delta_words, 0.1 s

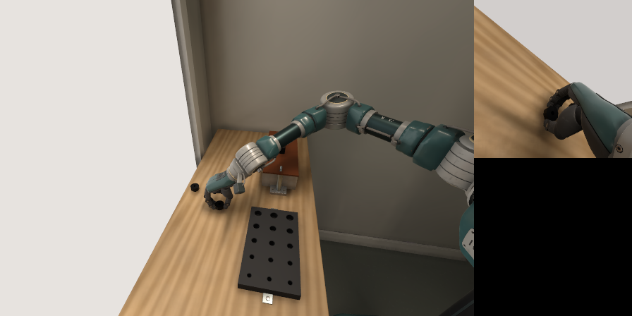R -68 571 518, 1 100 0, -98 1 18, 22, tips 15 26 124, 24 64 125, 6 64 125, -10 40 61, -21 40 55. Base. Camera 1439, -1 59 81, 100 1 0

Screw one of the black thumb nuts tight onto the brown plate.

R up 14 away 1 close 15t503527490i498488495m500486494r500501497l500501499 B500500500
